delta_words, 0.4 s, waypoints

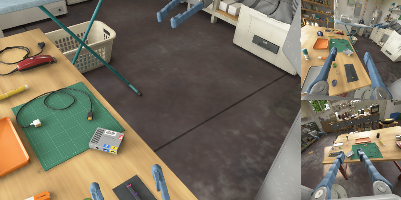R 61 382 818, -69 26 -67, -69 4 72, 44. L -33 436 270, -30 20 93, 95 -4 32, 96. Camera 676, 1 66 75, 100 -2 0

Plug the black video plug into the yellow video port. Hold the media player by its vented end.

R left 28 down 24 near 8 tipaway 4 ccw 5 tipright 3 close 2 L left 36 down 5 away 15 tipaway 21 ccw 21 tipleft 11
